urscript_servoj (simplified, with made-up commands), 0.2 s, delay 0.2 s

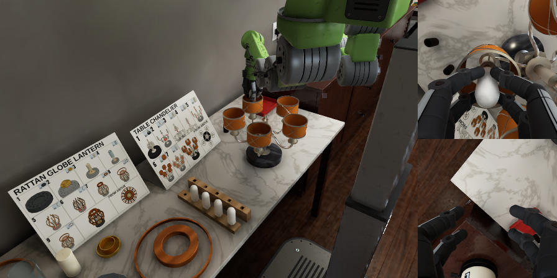R joints 55 -8 87 35 116 152 16, 335 -560 346, -1 1 -100, 70 71 0, 60, tips 19 -38 147, 18 38 147, -18 38 146, -18 -38 147. L joints -45 56 0 43 137 123 158, 505 -232 266, -2 1 -100, -91 42 2, 6, tips 18 11 147, 18 -11 147, -18 -13 147, -18 12 147. Torso joints 844. Base. Camera -182 807 923, 56 -59 -58, -76 -65 -8
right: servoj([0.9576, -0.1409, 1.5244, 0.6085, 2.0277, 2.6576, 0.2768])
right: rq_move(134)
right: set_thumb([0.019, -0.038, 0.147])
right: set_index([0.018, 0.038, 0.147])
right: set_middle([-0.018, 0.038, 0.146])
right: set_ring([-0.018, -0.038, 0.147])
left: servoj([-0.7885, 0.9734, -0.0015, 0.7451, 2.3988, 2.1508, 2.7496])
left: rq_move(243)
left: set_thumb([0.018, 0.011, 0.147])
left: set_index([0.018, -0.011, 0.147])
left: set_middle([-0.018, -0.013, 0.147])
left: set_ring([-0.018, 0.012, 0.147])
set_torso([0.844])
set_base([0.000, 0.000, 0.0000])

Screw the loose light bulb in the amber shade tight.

right: servoj([0.9575, -0.1417, 1.5254, 0.6086, 2.0273, 2.6580, 0.2766])
right: rq_move(133)
right: set_index([0.018, 0.038, 0.146])
left: servoj([-0.7861, 0.9626, 0.0061, 0.7538, 2.4026, 2.1550, 2.7154])
left: rq_move(255)
left: set_thumb([0.018, 0.002, 0.143])
left: set_index([0.018, 0.001, 0.141])
left: set_middle([-0.018, -0.001, 0.142])
left: set_ring([-0.018, 0.001, 0.142])
set_base([0.000, 0.000, -0.0002])
